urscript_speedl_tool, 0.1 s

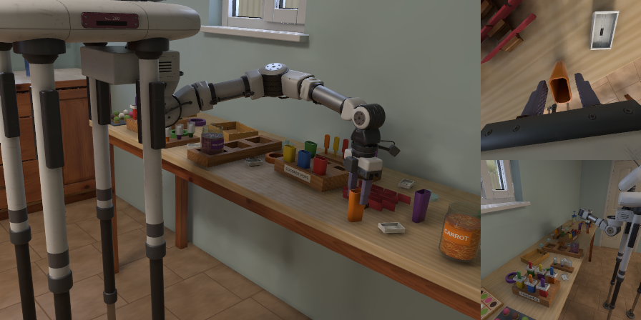R 343 473 1170, 0 100 1, 35 1 -94, 47. Base. Camera 1407, 1 31 95, 100 -4 0

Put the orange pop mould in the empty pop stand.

speedl(in_tool([0.001, -0.002, 0.007, 0.01, 0.00, 0.09]), a=5)
rq_move(201)
set_base([0.000, 0.000, 0.00])
